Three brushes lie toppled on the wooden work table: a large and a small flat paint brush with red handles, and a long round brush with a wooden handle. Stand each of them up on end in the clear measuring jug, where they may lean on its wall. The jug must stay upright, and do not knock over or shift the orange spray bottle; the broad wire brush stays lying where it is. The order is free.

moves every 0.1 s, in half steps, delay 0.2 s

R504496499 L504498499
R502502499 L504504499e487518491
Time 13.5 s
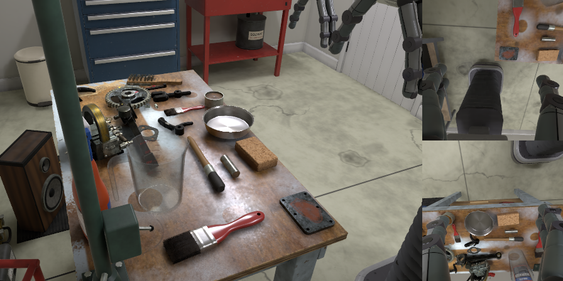C535 R564568473500600500540500409126t500425646i512574647m488574647e619549538 L557545365500600500460500591126t500575645i512426647m488426647e645485324

R499514498e495512497 L501516498e475546470
R499530496e493528498 L499532496e464574454
R499540496501500498500e493540498 L498544494501500498500e461590451
R501548498e498542499 L499552496e459596454
R502548499e502540501 L500550500e464590461
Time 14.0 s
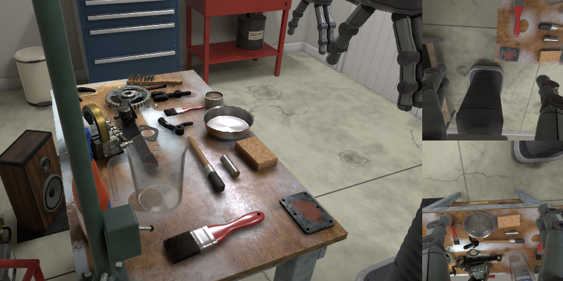C535 R563573473501600500540500408126t500425646i512574647m488574647e619553538 L557550365500600500460500592126t500575645i512426647m488426647e641493317

R504540501e500540500 L504540501e469578472
R504534501e497538497 L506534500e472572477
R504538499e497540497 L506538498e470576477
R501540498e494544495 L502542499e467580478
R502532499e494538495 L501532498e473568485
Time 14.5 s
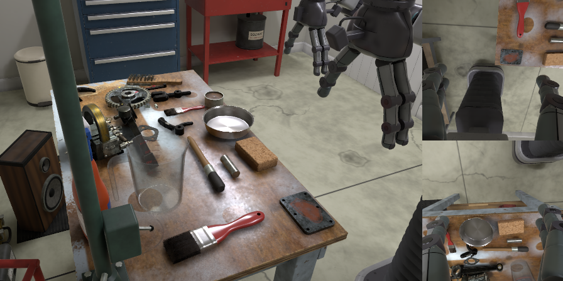C535 R563587473501600500540500408126t500425646i512574647m488574647e619564538 L556564364501600500460500592126t500575645i512426647m488426647e633516306

R504530501e497536497 L504530499e473568485
R506532500e496536495 L506530500e471568488
R504532499e496536495 L504532501e474564489
R504532499e496536495 L504530501e481546493
R504526499e498534494 L506524500e493522498
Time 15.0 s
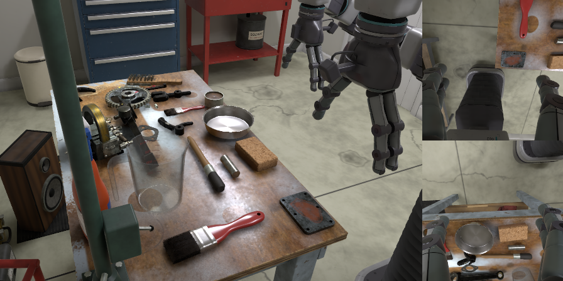C535 R563597473501600500540500408126t500425646i512574647m488574647e620575537 L556574364501600500460500591126t500575645i512426647m488426647e626535300

R506520500e496538493 L508518500501500502500e500516500
R506510500501500502500e494534493 L508508500e499514502
R506498500499500502500e495516497 L506496500499500502500e499506504
Le498496507
L507492502
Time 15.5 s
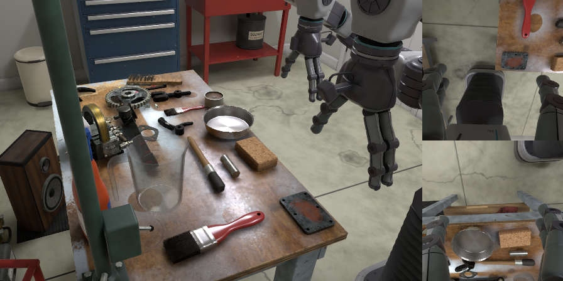C535 R563603473500600501540500408126t500425646i512574647m488574647e620586536 L557581364500600500460500592126t500575645i512426647m488426647e625542298

L504506499
R498502499
E501496
L504498499 E508476
R504496499 E518446
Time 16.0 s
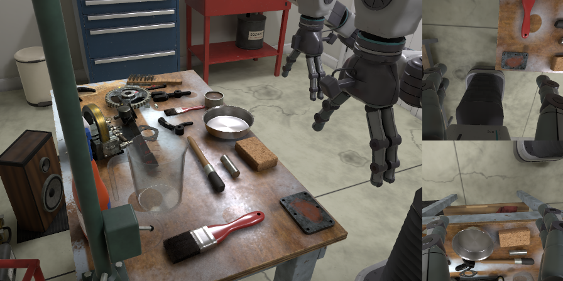C535 R564603474500600500540500408126t500425646i512574647m488574647e621586536 L557580365500600500460500592126t500575645i512426647m488426647e625541299

L504498499 E527416
E532400
E531405
E522432
hold
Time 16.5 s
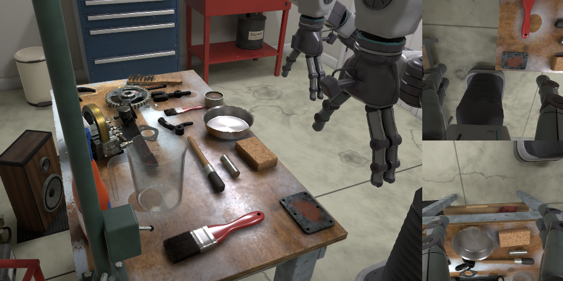C535 R564603474500600500540500408126t500425646i512574647m488574647e621586536 L557580365500600500460500592126t500575645i512426647m488426647e625541298

hold
hold
hold
hold
hold
hold
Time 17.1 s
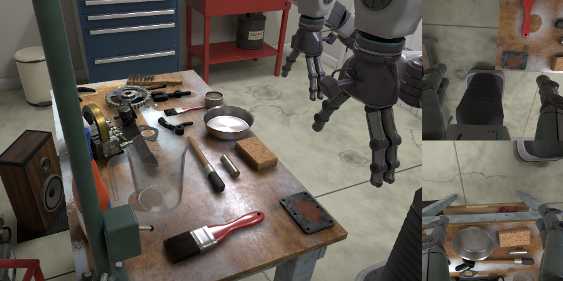C535 R564603474500600500540500408126t500425646i512574647m488574647e621586536 L557580365500600500460500592126t500575645i512426647m488426647e625541298

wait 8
R502498500500498500500 L502498500t500499500i500501500m500501500
R496500502498492504500t500506500i500494500m500494500 L499498508504506504500t500494500i500506500m500506500
R489502507497484506500t500512500i500489500m500489500e498516500 L494500519507512509500t500488500i500512500m500512500
R483504512495474509500t500511500i500489500m500489500e498526500 L491502525510516515500t500488500i500512500m500512500
R479506514495470511500t500510499i500490499m500490499e504526502 L485502532512520517500t500490500i500511500m500511500
R477508515493466513500t500507500i500489500m500489500 L482502538516524520500t500493500i500511500m500511500
R475508515494464515500t500506500i500489500m500489500 L481502544517526524500t500495500i500511500m500511500
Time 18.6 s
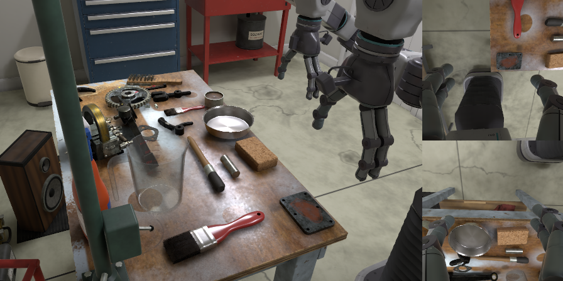C535 R561604475496600497551499414111t500435646i512564647m488564647e622589536 L555580368494600504467494594111t500564646i512437647m488437647e625543298

R473508515494464515500t500505500i500488500m500488500 L479502545519526524500t500495500i500511500m500511500
R474508517494464515500t500506500i500489499m500489499 L477502545521526526500t500494500i500511500m500511500e489528487
R473508515496464515500t500507500i500489494m500489494 L474504541521522526500t500493500i500511500m500511500e491526487
R473510515496464515500t500508500i500488489m500488489 L474502541521520524500t500492500i500511500m500511500
R473510515495464513500t500509499i500487485m500487485 L476502541521518522500t500491500i500512500m500512500
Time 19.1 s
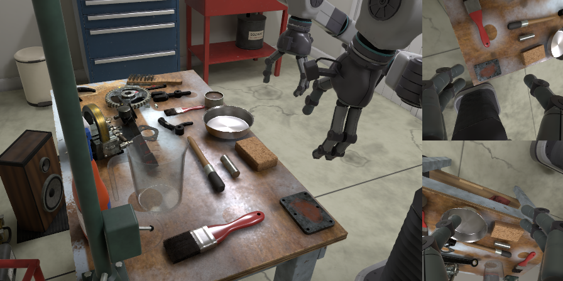C535 R553607479487598487576502435085t500445646i512547647m488547647e628593537 L548582381476594523494475596086t500555646i512453647m488453647e623548294

R471508515498464514500t500509495i500490489m500490489 L476504541523516524500t500491500i500512500m500512500
R471508513498464514500t500509492i500497494m500497494 L476502537523512524500t500491500i500512500m500512500
R471510511498462514500t500509488i500498498m500498498 L478502537523512522500t500491500i500511500m500511500
R471508513498464516500t500512488 L478502537522512520500t500489500i500506500m500506500e489534493
R471508513498464516500t500509497i500496499m500496499e498500500 L478504537522510520500t500488500i500504500m500504500
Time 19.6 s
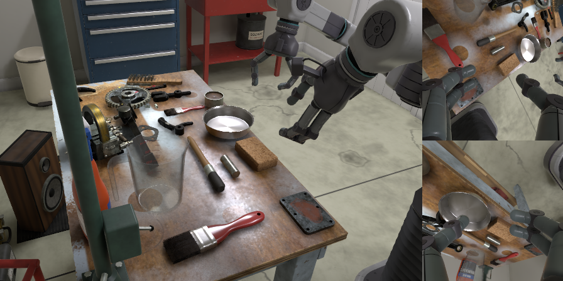C535 R545610483481596478593511465055t500458642i512530631m488530631e630596537 L540583393461580545517458589056t500543646i512469647m488469647e620557291

R469510511500464514500t500497503i500499500m500499500 L478504537522510520500t500487500
R467510512500462514500t500498499 L478506537522510520500t500497499i500504499m500504499
R467510510502462516500t500501495 L480508536522508518500t500491497i500509498m500509498
R467508510502462516500 L480508540522508518500t500497499i500502499m500502499
R465508510502462516500t500503498i500497499m500497499 L481508542522510520500t500497500i500498500m500498500
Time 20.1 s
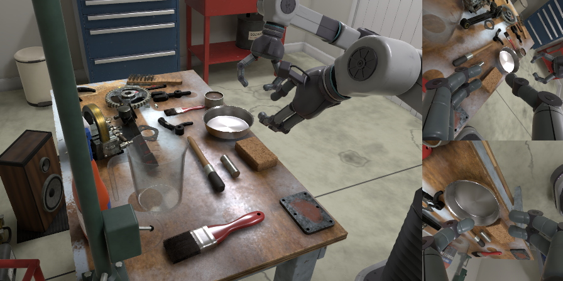C535 R535614486477592468597524499046t500465635i512529630m488529630e629597536 L533584403454561564534446577033t500527646i512477647m488477647e617566290

R465508512504462514500t500507499i500493498m500493498 L482510540520510520500
R463506510506460513500t500502500i500501500m500500501 L484510536520508518500i500497501m500497501e484546516
R463506508506462513500t500499500m500503501 L484508534520508516500e484542520
R463506508507460511500t500498500i500504501m500504501 L487506532518506514500
R461506510509460511500 L489506525513506511500
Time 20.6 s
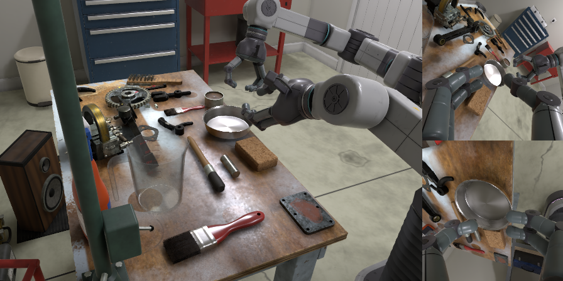C535 R525617489478590462587536534035t500472630i512525629m488525629e623597536 L526587415451540578550440562029t500524645i512478646m488478646e613578292

R459504509511460511500 L492506521511504509500
R457504509511458509500 L496504517509504509500
R457502509513458509500 L499500508507502505500
R455502509515456508500
R455500509517456506500
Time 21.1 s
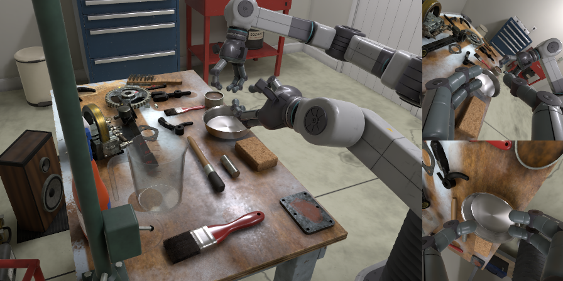C535 R512620492486591462560538570041t500470630i512529630m488529631e607592533 L522589422452524584560439552030t500524645i512477647m488477647e610588297

R455500509519456504500
R455500509519458504500
R455500509519458504500
R454502507519458504500
R454504507521458504500
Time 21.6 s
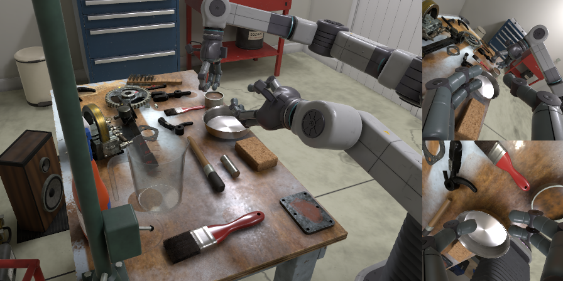C535 R500621494494596471528529591041t500470630i512529630m488529631e594587527 L522589422452523585560439551030t500524645i512477647m488477647e610588297

R457508509521458504500
R459510509519458504500
R463518508518460502500
R465526508516462502500
R468538505514468502500
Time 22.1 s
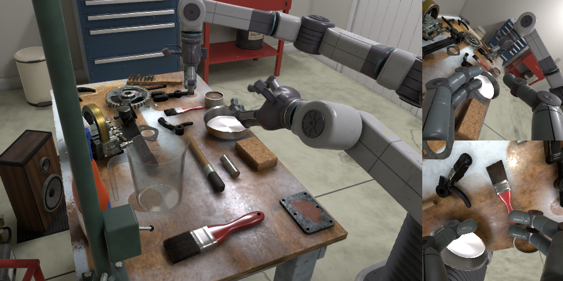C535 R487624497500599487489513599041t500470630i512529630m488529631e580582517 L522589422452523585560439551030t500524645i512477647m488477647e610588297

R476546505512476503500
R488544503508486501500
R496536500502492502500
R500520500
R502504500
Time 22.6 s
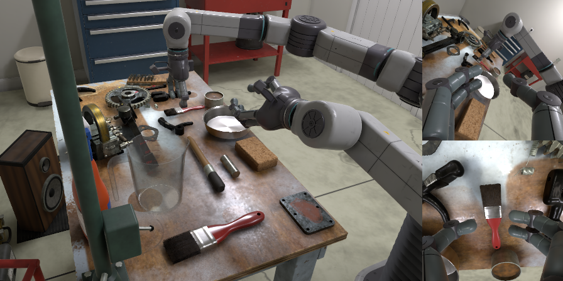C535 R479635499501600499463501593041t500470630i512529630m488529631e573581510 L522589422452523585560439551030t500524645i512477647m488477647e610588297

hold
hold
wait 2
R506494497 L506496501
R508492497
R506492499 L506496499
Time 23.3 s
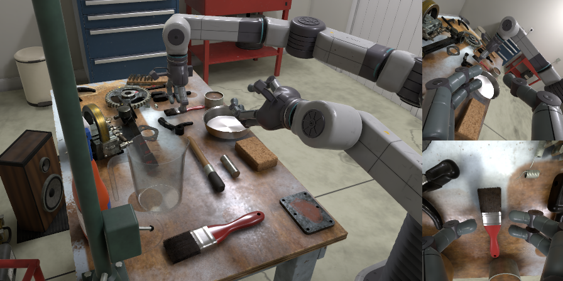C535 R479639499500600499462501592041t500470630i512529630m488529631e573582510 L522589422452523585560439551030t500524645i512477647m488477647e610588297

L506496499
hold
hold
hold
R504500498502498500500
R504504496502496500500
